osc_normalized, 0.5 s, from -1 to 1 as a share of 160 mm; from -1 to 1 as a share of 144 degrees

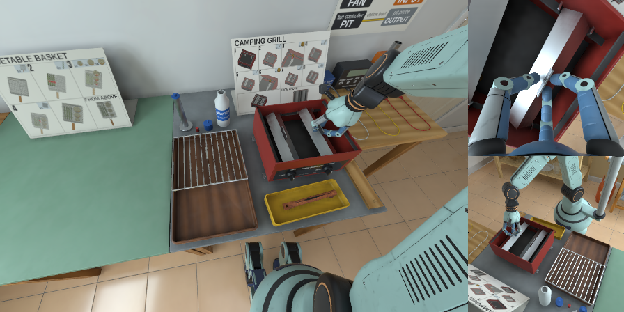R 449 -98 128, 27 10 -96, 18 -98 -5, 18, tips 0 -20 146, 14 9 145, -12 9 144. Base. Head 0 57. Camera 47 210 576, 54 0 -84, 0 -100 0

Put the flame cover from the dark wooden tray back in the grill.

[-0.073, 0.020, 0.239, 0.000, 0.000, 0.000, 0.49, 0.000, -0.016, 0.006, 0.030, 0.012, 0.011, -0.042, 0.014, 0.010, 0.000, 0.000, 0.000, 0.000, 0.000]
